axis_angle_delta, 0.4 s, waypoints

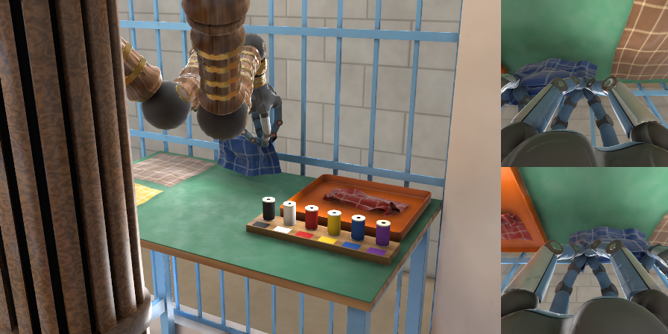R 761 81 129, 23 0 -97, 68 72 16, 12, tips 0 -13 176, 12 0 174, 1 18 174, -9 3 176. L 763 227 129, 23 0 -97, -70 70 -16, 5, tips 0 9 178, 9 -1 178, 1 -16 173, -12 -4 179. Base. Camera -643 -751 618, 80 50 -33, 52 -85 -2

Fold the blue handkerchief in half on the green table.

right position: -4.6 0.0 0.0; rotation: -0.07 -1.00 0.02 2.6; gripper: 0.0; thumb: 0.0 1.9 -1.3; index: -2.3 0.0 -1.6; middle: 0.0 -2.5 -1.6; ring: 3.0 -0.3 -2.3
left position: -4.5 -0.1 0.0; rotation: -0.10 -0.99 -0.02 2.7; gripper: 0.0; thumb: 0.0 -2.3 -1.6; index: -3.4 0.2 -2.6; middle: -0.1 2.2 -1.5; ring: 3.6 0.4 -2.8
base: 0.0 0.0 0.0
